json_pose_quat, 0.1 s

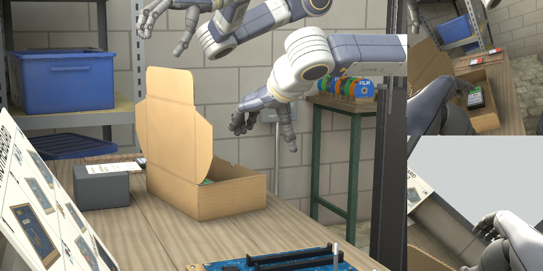R 649 0 1170, 48 0 -88, 88 1 48, 60, tips 15 9 125, 21 85 125, 4 85 126, -13 85 122, -27 87 109. L 506 168 988, -28 -26 -92, -21 95 -21, 96, tips 15 12 123, 21 -106 124, 4 -106 125, -13 -107 122, -28 -104 102. Base. Camera 1116 977 1186, -49 -85 -19, -87 50 -1
{"right": {"position": [0.649, 0.000, 1.170], "rotation": [0.178, 0.683, 0.687, 0.174], "gripper": 0.060, "thumb": [0.015, 0.009, 0.125], "index": [0.021, 0.085, 0.125], "middle": [0.004, 0.085, 0.126], "ring": [-0.013, 0.085, 0.122], "little": [-0.027, 0.087, 0.109]}, "left": {"position": [0.506, 0.168, 0.988], "rotation": [0.154, 0.088, -0.977, 0.121], "gripper": 0.096, "thumb": [0.015, 0.012, 0.123], "index": [0.021, -0.106, 0.124], "middle": [0.004, -0.106, 0.125], "ring": [-0.013, -0.107, 0.122], "little": [-0.028, -0.104, 0.102]}, "base": [0.000, 0.000, 0.000]}

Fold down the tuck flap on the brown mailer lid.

{"right": {"position": [0.660, 0.000, 1.170], "rotation": [0.180, 0.682, 0.685, 0.181], "thumb": [0.015, 0.010, 0.125], "ring": [-0.013, 0.084, 0.122]}, "left": {"position": [0.505, 0.164, 0.986], "rotation": [0.163, 0.071, -0.977, 0.119]}}
